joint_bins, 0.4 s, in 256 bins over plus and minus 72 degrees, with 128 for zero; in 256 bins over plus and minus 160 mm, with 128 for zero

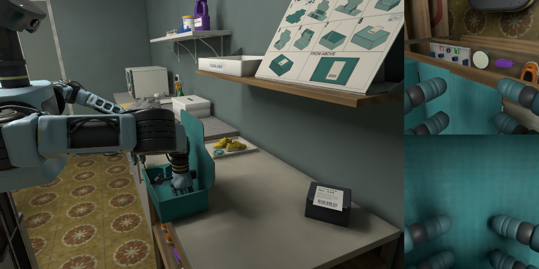R joints 89 13 -117 83 -88 62 160, 461 -25 875, 0 0 -100, -1 100 0, 31, tips 19 -24 108, 19 24 108, -19 24 108, -19 -24 109. L joints 80 89 -108 113 -64 53 97, 358 288 917, 1 -56 -83, -1 83 -56, 41, tips 19 29 113, 19 -29 113, -19 -29 113, -19 29 113. Torso joints 765. Base. Camera 257 -783 1403, 33 88 -33, 93 -37 -4

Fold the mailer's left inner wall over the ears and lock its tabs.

128 128 128 128 128 128 128 72 128 128 129 128 129 129 128 128 129 128 128 128 127 128 128 127 129 127 126 94 128 128 128 128 128 128 128 128 128 128 128 128 128 128 128 128
